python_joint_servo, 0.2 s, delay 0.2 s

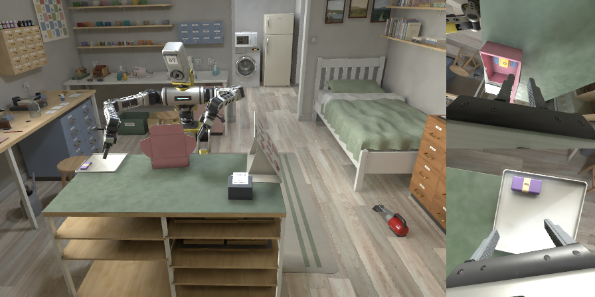R joints 87 56 -88 79 -115 93 -88, 527 -443 908, 11 -38 -92, -94 -34 3, 94. L joints 108 32 -105 64 -49 76 -57, 566 133 1021, 3 -50 -87, 99 10 -3, 30. Torso joints 357. Base. Camera 2218 257 1704, -91 0 -42, 2 100 -3
right.servo_j([1.521, 0.980, -1.531, 1.385, -2.002, 1.617, -1.528])
right.gripper.move(0.094)
left.servo_j([1.883, 0.557, -1.834, 1.109, -0.848, 1.330, -0.988])
left.gripper.move(0.030)
torso.move(0.357)
base.move(0.000, 0.000, 0.000)

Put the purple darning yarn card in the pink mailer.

right.servo_j([1.489, 0.907, -1.535, 1.012, -2.044, 1.581, -1.445])
right.gripper.move(0.097)
